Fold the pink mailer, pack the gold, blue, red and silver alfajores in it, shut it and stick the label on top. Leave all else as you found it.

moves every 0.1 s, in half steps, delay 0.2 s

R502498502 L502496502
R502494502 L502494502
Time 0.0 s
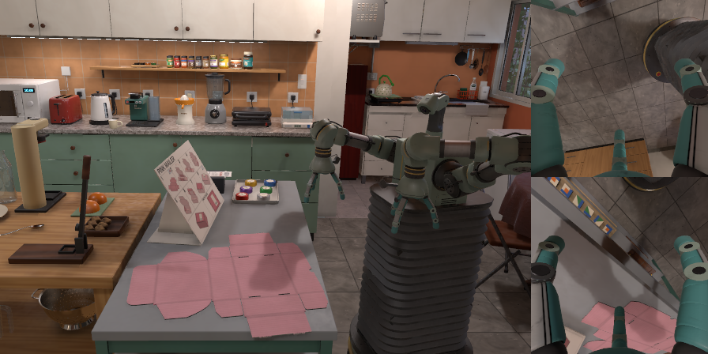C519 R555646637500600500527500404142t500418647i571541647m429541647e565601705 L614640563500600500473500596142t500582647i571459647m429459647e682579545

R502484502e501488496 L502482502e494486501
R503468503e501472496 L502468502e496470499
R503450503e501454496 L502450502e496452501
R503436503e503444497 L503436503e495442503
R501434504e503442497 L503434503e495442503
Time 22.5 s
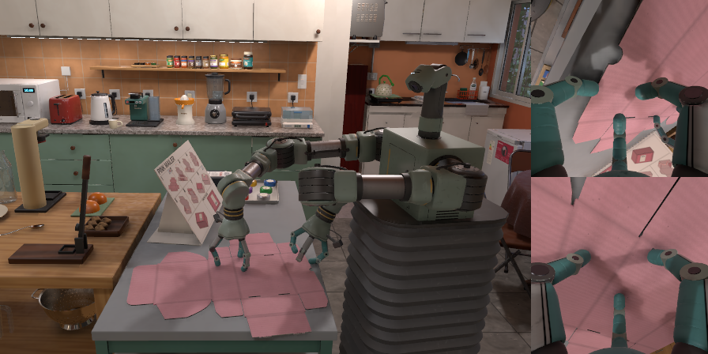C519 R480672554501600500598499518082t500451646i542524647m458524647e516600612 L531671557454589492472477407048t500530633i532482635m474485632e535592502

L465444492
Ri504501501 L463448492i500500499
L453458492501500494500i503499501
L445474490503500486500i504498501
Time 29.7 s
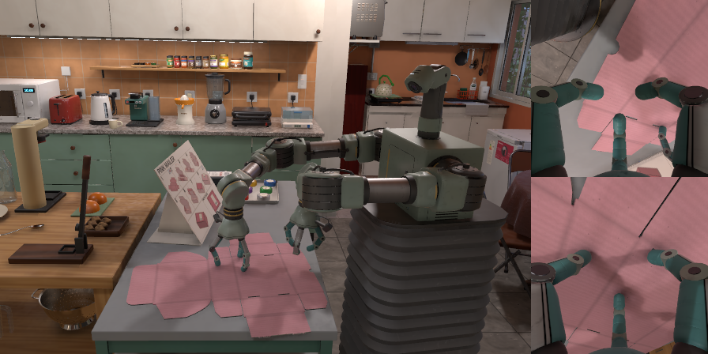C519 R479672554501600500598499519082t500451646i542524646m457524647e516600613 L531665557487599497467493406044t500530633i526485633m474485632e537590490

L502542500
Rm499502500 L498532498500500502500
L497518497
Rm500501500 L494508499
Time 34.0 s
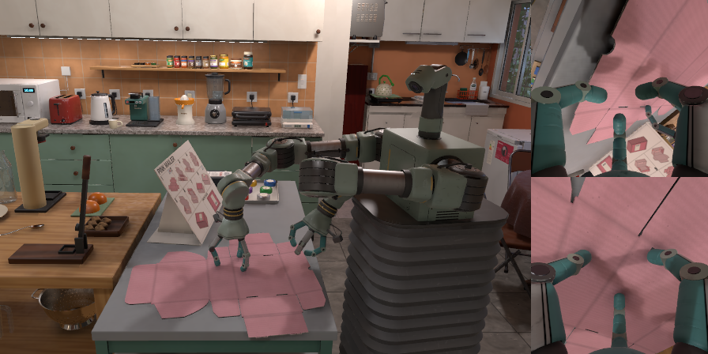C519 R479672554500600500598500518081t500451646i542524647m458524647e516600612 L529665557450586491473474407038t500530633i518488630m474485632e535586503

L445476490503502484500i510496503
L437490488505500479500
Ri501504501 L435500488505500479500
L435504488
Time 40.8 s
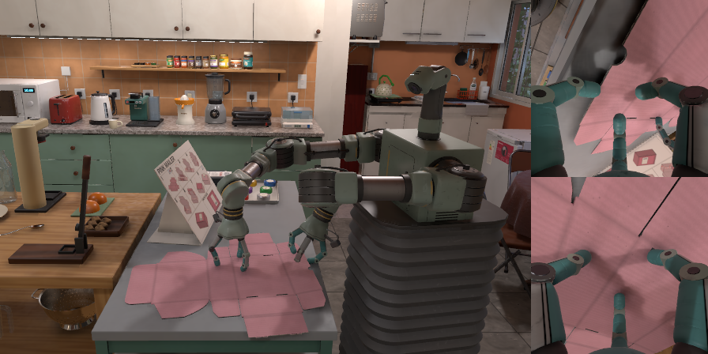C519 R479672554500600500598500519081t500451646i542524647m458524647e516600612 L530671557459591493469479407047t500530633i530483634m474485632e535591500

L455454492i490506497
L444460492500498498500i487507496
Ri503507501 L441466491501498496500i485507495
Rm499503501 L450476493501498496500i484507494
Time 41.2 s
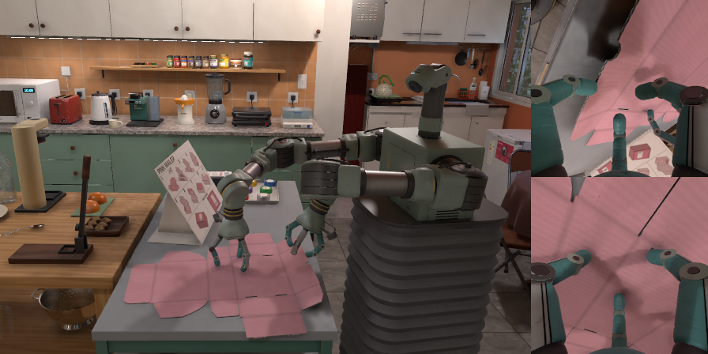C519 R479672554500600500598500519082t500451646i542523647m457524646e516600612 L527664556459591493469479407050t500530633i534481635m474485632e536585497

Li484507495
Li485506497
Ri502508501m500503501 L490502498502500502500i490503499
Rm500503501 Li494500501
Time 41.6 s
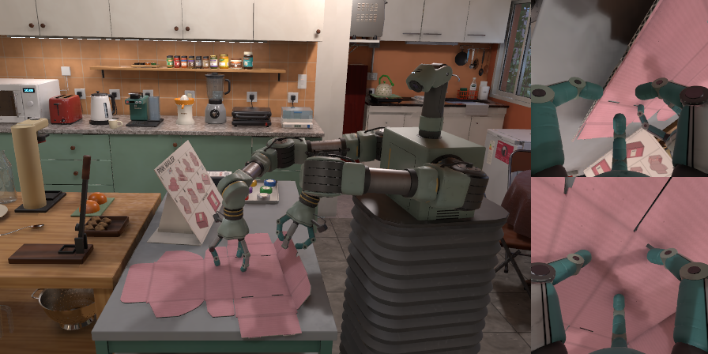C519 R479672554500600500598500519082t500451646i543523647m457524646e516600612 L520659555462592493469480407043t500530633i525487629m474485632e537582494

Li498499502
Li500499502
L482496496i501499502
Ri501507501m500502501 L451492491500504502500i502498502
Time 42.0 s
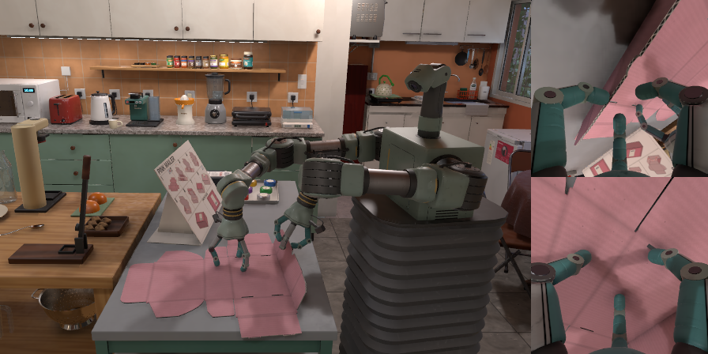C519 R479672554500600500598500519083t500451646i543524647m457525646e516600612 L519660555462592494469481407038t500530633i518488630m474485632e537583493

L427492486i502499501
Rm501502501 L419496485i502499501
Ri501508501 L423506485500502500500i501500500
Ri500508501 L431520487i501501500
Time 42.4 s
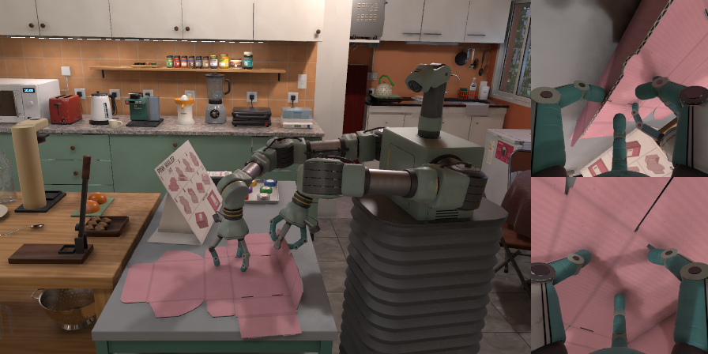C519 R479672554500600500598500519083t500451646i543524647m457525647e516600612 L513659554461592494468480407042t500530633i523485633m474485632e537583491

L439532489i501502500
Rm502502501 L451544491i500503500
L463546492
Rm502501501 L475544494
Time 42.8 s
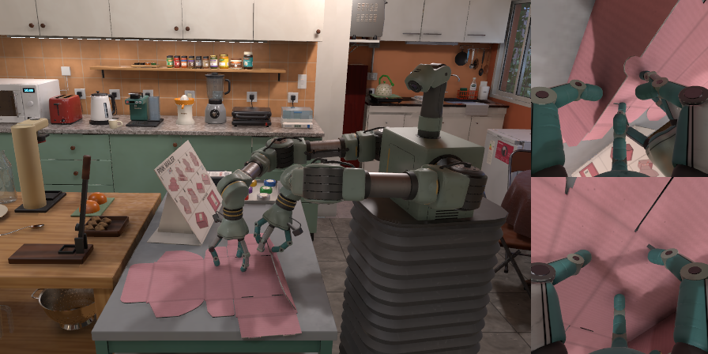C519 R479672554500600500598500519083t500451646i543524647m457525647e516600612 L502661552462592494467481408044t500530633i525483633m474485632e537586490

L479538493i501503503
Rm502503501 L481534492
Ri500507500 L483518492i503501508
L493496492i504500510
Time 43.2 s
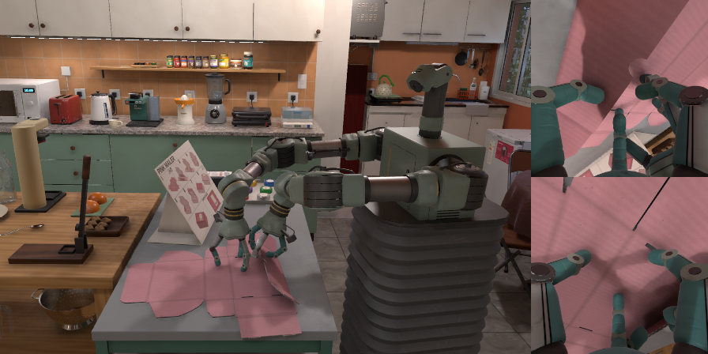C519 R480672554500600500598500519082t500451646i543525647m457522647e516600612 L499667552462593495467481408043t500530633i524486626m474485632e537591491

Ri499506500m503505500 L507472495i505499512
L527454498i505499512e503458495
Ri499504501 L553450503i505500509
Ri499502502 L576458508499500504500i505500505
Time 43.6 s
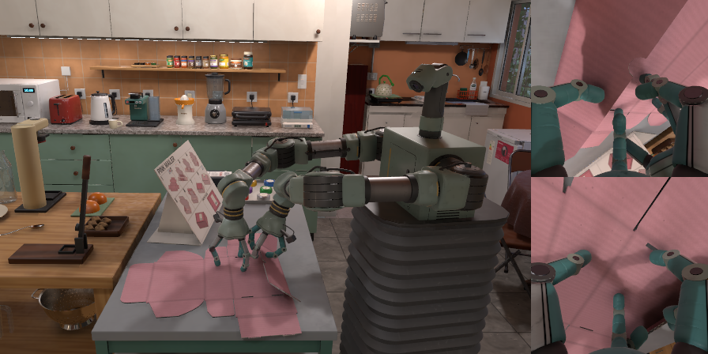C519 R479672554500600500598500519083t500451646i543527646m457524647e516600612 L498666552462592495467481408043t500530633i525485630m474485632e537590490

L588470511498500508500i502500501
Rt500500501i498500502 L583482512497500514500i500500499
Ri498500501m503502501 L559478509499500506500i499501497
Ri498500501 L530462504501500488500i497500496
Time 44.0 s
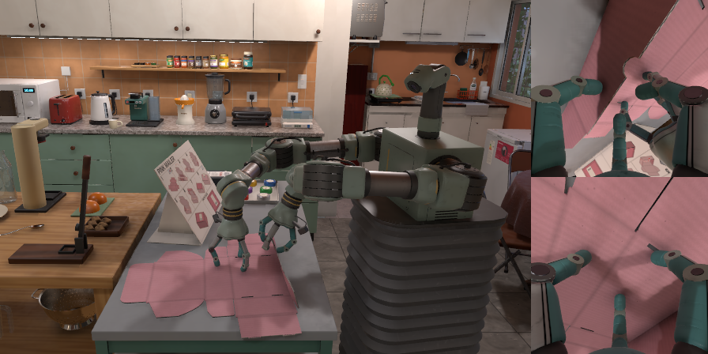C519 R479672553501600500598499518084t500452646i543528646m457525646e515600612 L508659553460592494467480408046t500530633i530485639m474485632e537583490

Ri498499501 L505452487506494473500i497500496
Ri497499501 L494458462511486468500i498500497
Ri497498501m503503501 L493474437517478469500i499500498
Rt500500499 L494488417518470473500
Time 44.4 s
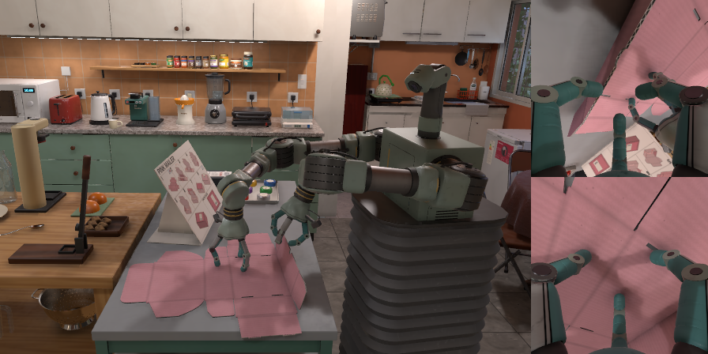C519 R479672553500600500598500518083t500451647i543527646m458524646e516600612 L516654554463593494468481407044t500530633i527485635m474485632e538579490

Ri497497501 L496496407520466476500e535522395
L497500401519464478500
Ri496497501 L497500401519464478500
Ri496497501 L497500401519466478500
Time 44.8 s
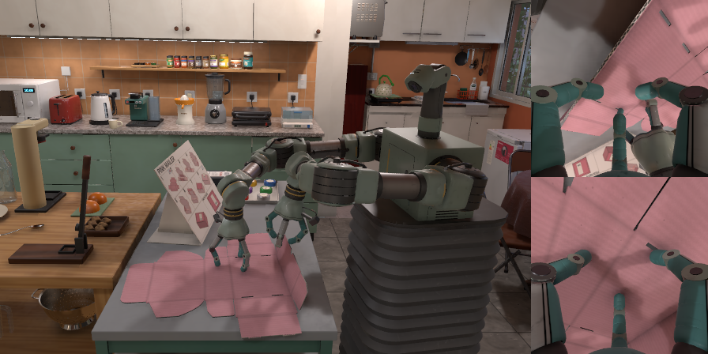C519 R479672553500600500598500518083t500451646i543527646m458524646e516600612 L515651542479598499480495402044t500530633i526485633m474485632e542581475

Ri496496501 L497500401519466478500
Ri495496501 L496500403519464478500
L497500420514470483500
Rm502504501 L498500451508482490500
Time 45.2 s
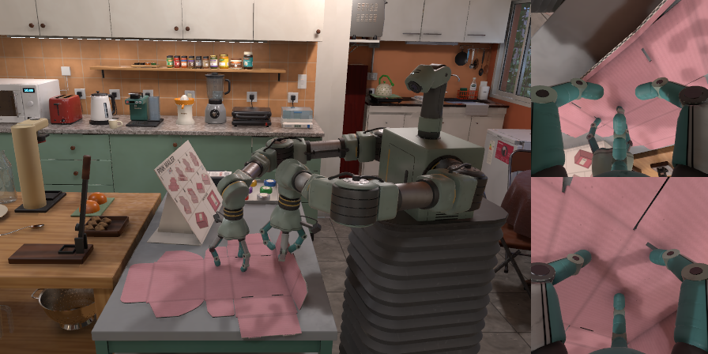C519 R479672553501600500598499518083t500451646i544526646m458524646e516600612 L515651525491599508500508400044t500530633i526485633m474485632e550585458

Ri494495501
L500500498500498498500
Ri493495501m501505501
Rt500500501
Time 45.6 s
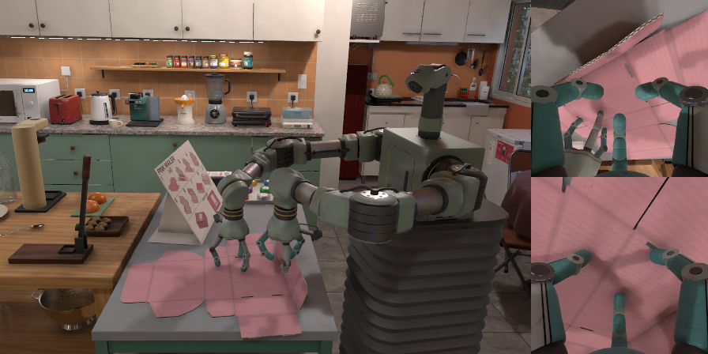C519 R480672553501600500598499518082t500451646i544526647m458523646e516600612 L515651515497599514514514402044t500530633i526485633m474485632e556588450

Ri493495501 L494500499
L466506476
Ri493494501 L433516453498500500500
Rm502506501 L406522433
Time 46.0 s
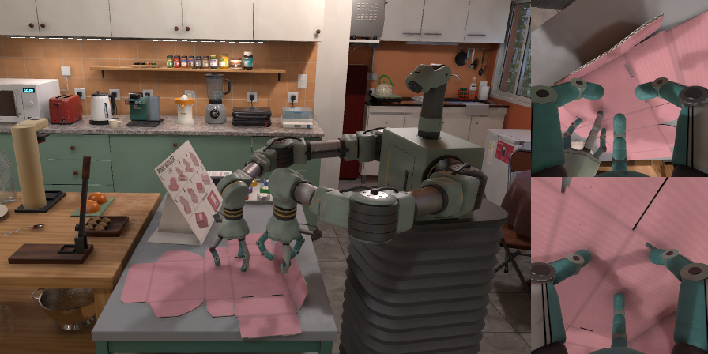C519 R480672554501600500598499518082t500451647i543525647m458524647e516600612 L514651515498599514515514402044t500530633i526485633m474485632e556588450

Ri493494500 L395526426496500499500
L395532428
L397540435
L403560446
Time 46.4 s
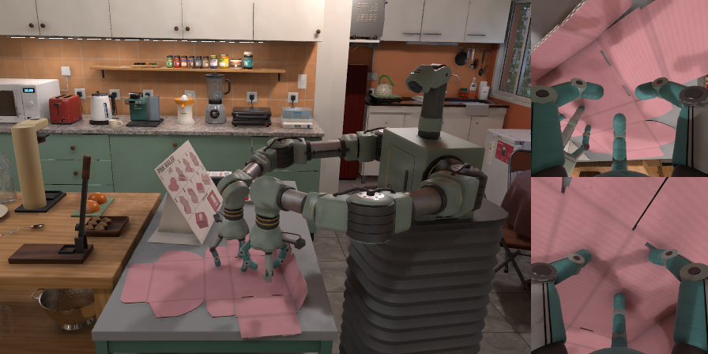C519 R480672554501600501598499518082t500451647i543525647m458524647e516600612 L501655505498599513515513402044t500530633i526485633m474485632e555589451

Rt500500499i492493500m502506501 L411574458
L440582473500500502500
L468576487502500502500
L492560498
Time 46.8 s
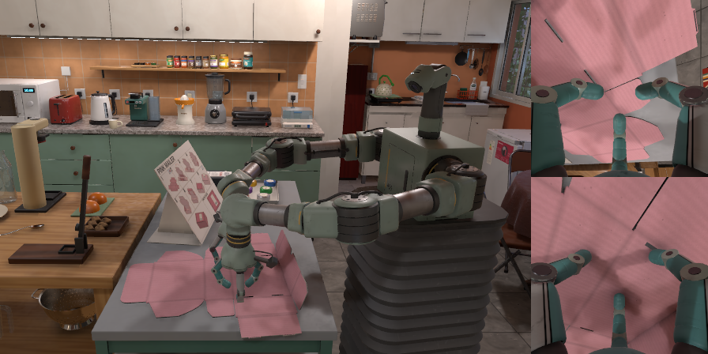C519 R480672554501600500598499518082t500451647i543525647m458524647e516600612 L485664495499599513515513402044t500530633i526485633m474485632e549595459

L499540504502500502500
Rt500500501i492492500 L501520506
Ri492492499 L500508508
L499500514
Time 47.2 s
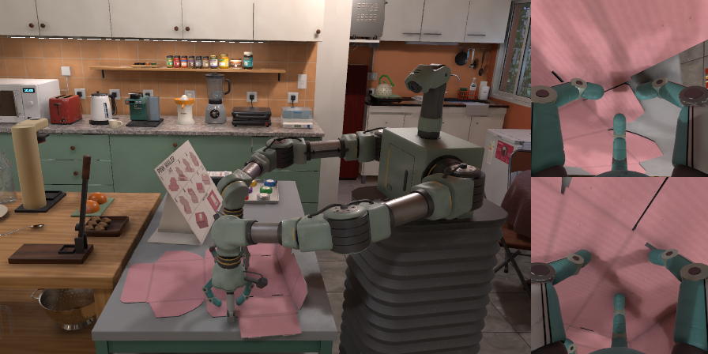C519 R479672554501600500598499517082t500451646i543525647m458524647e516600613 L481675494498599513515514402044t500530633i526485633m474485632e547602463

Ri492493499m502507501 L498500520502500500500
L498496518514500503500
Ri497498500 L500490510528500504500
Rt500499500i498499501m501506501 L501486504540500507500
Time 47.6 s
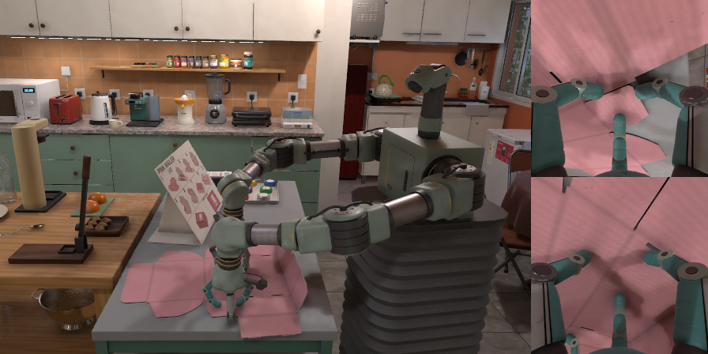C519 R479672553501600499598500518077t500452647i538520646m458525647e516600613 L480676495498599514514514402044t500530633i526485633m474485632e547603464

Ri499499501 L502484500544500505500
Ri499500501 L502484502534500505500t500496499
Rt500499499i500501501 L501480504t500495499
Ri501501501m500505500 L502472511
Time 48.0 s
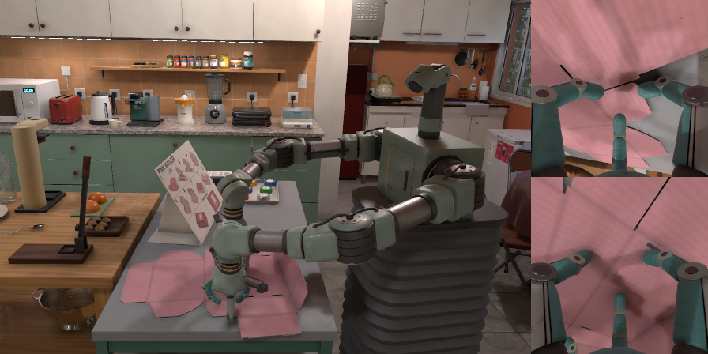C519 R479672553500600499598500518078t500452647i538521646m459525647e516600613 L480674496495595531514531406046t500534634i526485633m474485632e550606459

Ri501502501 L501460516t500494498
Ri502502501m499505500 L499450524t500493498
Rt500500501i503503502m499505501 L497444534t500493497
Ri503504502 L497444544t500493498
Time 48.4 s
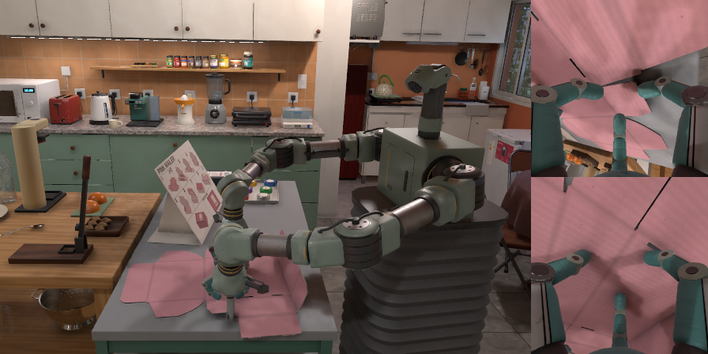C519 R479672553501600500598499518078t500451646i539521646m459525646e516600613 L480670496494592538514538409046t500533634i526485633m474485632e552605457

Ri504504502 L496448548t500501500
Ri505505502m499504501 L494462556t500503501
Ri506505502m499503501 L492474566
Rt500501500i507506502 L493490572
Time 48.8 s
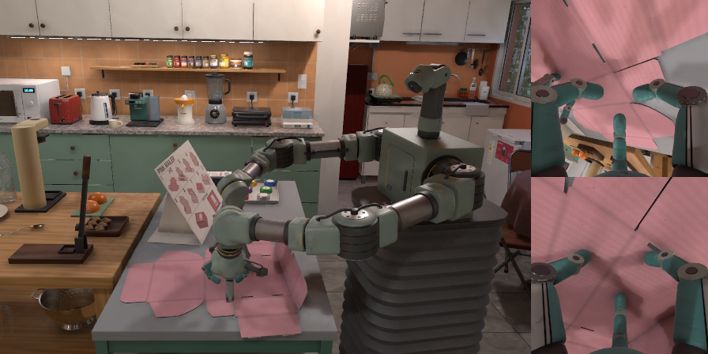C519 R479672553500600500598500518079t500451647i538522646m458526646e516600613 L479662502494592538514539409042t500527632i526485633m474485632e550601458

Ri508506502 L492500574
Ri508507501m498503501 L492508574
Ri509507501m498502501 L491514572
Ri510508501m497502501 L492524566
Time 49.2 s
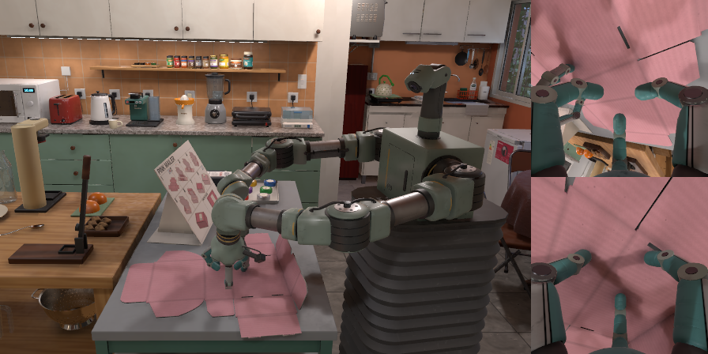C519 R479672553500600500598500518078t500451647i539522646m459526646e516600613 L478659513494592539514539409044t500530632i526485633m474485632e547600464

L493534562
Ri511509502 L495542552
L497544540
Ri512510501m496501501 L498538528
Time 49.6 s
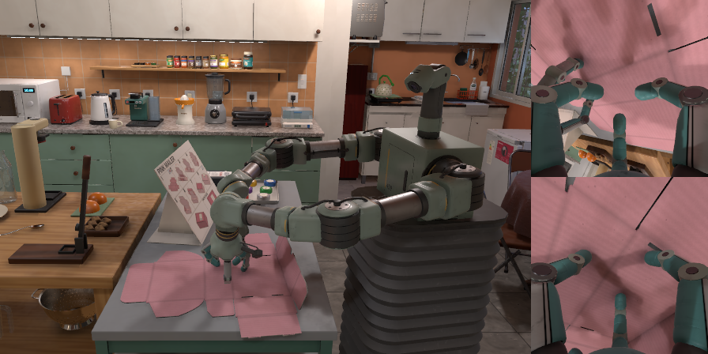C519 R479672553500600500598500519078t500452647i539522646m459526646e516600613 L476663524494592539514539409044t500530632i526485633m474485632e543602471

Ri513510501 L501528516
Ri513511501 L500514508
Ri513510501m495501502 L502502502
Rm495500502 L504476491
